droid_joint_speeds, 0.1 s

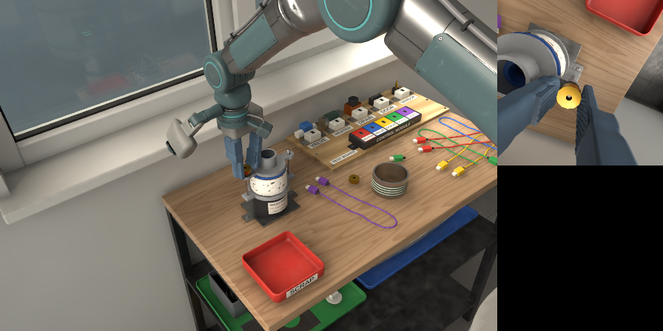R joints -4 58 71 0 51 -1, 714 50 150, 0 0 -100, -9 100 0, 25. Torso joints 258. Camera 25 460 783, 67 -42 -61, -58 -81 -8

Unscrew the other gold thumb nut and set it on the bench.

[0.02, -0.07, 0.15, 0.00, -0.11, -2.16, 1.00, 0.000]
